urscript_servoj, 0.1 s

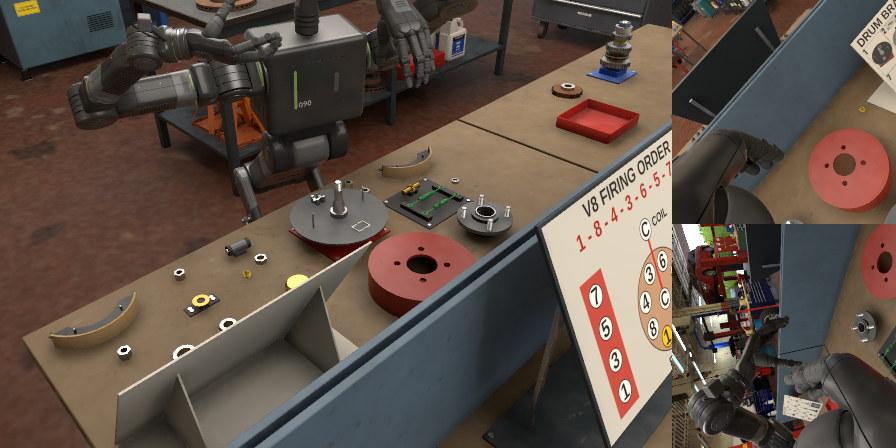R joints 135 93 -88 120 -17 45 -83, 337 -233 1311, -7 87 49, 74 38 -56, 96, tips 15 -12 123, 21 106 124, 4 106 125, -13 107 122, -28 104 102. L joints 135 10 -82 73 89 -98 63, 504 -16 1218, 0 0 -100, -100 0 0, 96, tips 15 12 123, 21 -106 124, 4 -106 125, -13 -107 122, -28 -104 102. Torso joints 210. Base. Camera 1445 -586 1639, -74 34 -58, 44 90 -3
servoj([2.3534, 1.6251, -1.5331, 2.0872, -0.2977, 0.7836, -1.4409]) # right
rq_move(0) # right
set_thumb([0.015, -0.012, 0.123]) # right
set_index([0.021, 0.106, 0.124]) # right
set_middle([0.004, 0.106, 0.125]) # right
set_ring([-0.013, 0.107, 0.122]) # right
set_little([-0.028, 0.104, 0.102]) # right
servoj([2.3598, 0.1704, -1.4319, 1.2693, 1.5471, -1.7125, 1.0997]) # left
rq_move(0) # left
set_thumb([0.015, 0.012, 0.123]) # left
set_index([0.021, -0.106, 0.124]) # left
set_middle([0.004, -0.106, 0.125]) # left
set_ring([-0.013, -0.107, 0.122]) # left
set_little([-0.028, -0.104, 0.102]) # left
set_torso([0.210])
set_base([0.000, 0.000, 0.0000])

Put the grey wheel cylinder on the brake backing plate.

servoj([2.1067, 1.6572, -1.3664, 2.1425, -0.0413, 0.5965, -1.1612]) # right
servoj([2.3591, 0.1715, -1.4315, 1.2702, 1.5467, -1.7125, 1.0996]) # left
